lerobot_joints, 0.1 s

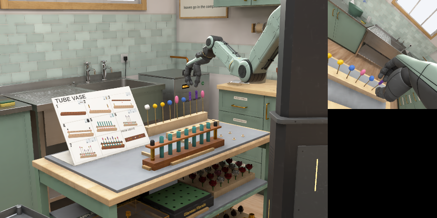R joints -22 36 78 10 -73 -13, 737 329 258, 7 5 -100, 80 59 9, 27, tips 19 33 149, 31 79 150, 9 80 149, -13 49 80. Torso joints 812. Base. Camera -1382 484 592, 98 0 -22, 0 -100 -1
{"j1.pos": -22.4, "j2.pos": 36.4, "j3.pos": 77.7, "j4.pos": 9.8, "j5.pos": -73.2, "j6.pos": -13.4, "grip.pos": 24, "thumb_x.pos": 19.4, "thumb_y.pos": 33.0, "thumb_z.pos": 148.7, "index_x.pos": 30.9, "index_y.pos": 79.3, "index_z.pos": 149.9, "middle_x.pos": 8.5, "middle_y.pos": 79.5, "middle_z.pos": 149.4, "ring_x.pos": -13.3, "ring_y.pos": 48.6, "ring_z.pos": 79.7, "t1.pos": 811.7, "forward.pos": 0.0, "left.pos": 0.0, "turn_left.pos": 0.0}

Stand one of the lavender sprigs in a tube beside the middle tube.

{"j1.pos": -21.6, "j2.pos": 42.3, "j3.pos": 66.4, "j4.pos": 9.9, "j5.pos": -66.9, "j6.pos": -14.0, "grip.pos": 24, "thumb_x.pos": 19.6, "thumb_y.pos": 32.6, "thumb_z.pos": 148.7, "index_x.pos": 30.5, "index_y.pos": 80.1, "index_z.pos": 149.9, "middle_x.pos": 8.6, "middle_y.pos": 79.6, "middle_z.pos": 149.4, "ring_x.pos": -13.3, "ring_y.pos": 48.6, "ring_z.pos": 79.8, "t1.pos": 811.6, "forward.pos": 0.0, "left.pos": 0.0, "turn_left.pos": 0.0}
